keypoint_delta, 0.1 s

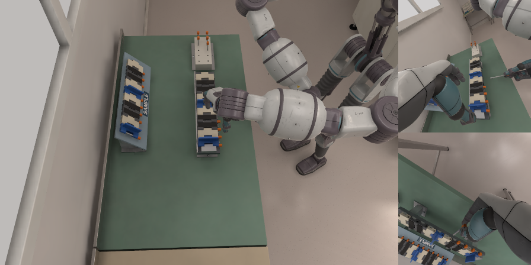R 227 1201 847, -100 5 -1, 5 100 0, 0, tips 21 46 153, 24 72 155, 9 55 80. L 80 1013 699, 0 100 0, 39 0 -92, 94, tips 21 0 153, 30 -115 155, 6 -115 155. Base. Camera 1282, 1 85 53, 100 -1 0

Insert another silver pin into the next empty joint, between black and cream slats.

R499507498501491496501500496t502513496i502487496m500500500 L500500501502500495498500504t500500500m500499500 B500500500
